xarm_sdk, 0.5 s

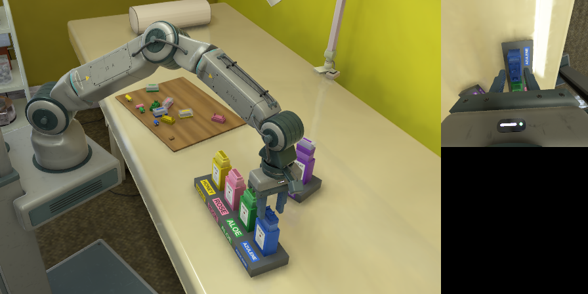R 266 -600 157, 0 0 -100, -94 35 0, 40. Base. Camera -377 -1025 886, 59 55 -59, 70 -71 4
arm.set_servo_cartesian([266.2, -600.5, 157.0, -179.8, -0.2, -110.5])
arm.set_gripper_position(308)
base.move(0.0, 0.0, 0.0)

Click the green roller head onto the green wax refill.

arm.set_servo_cartesian([293.4, -512.6, 194.2, -180.0, 0.0, -105.5])
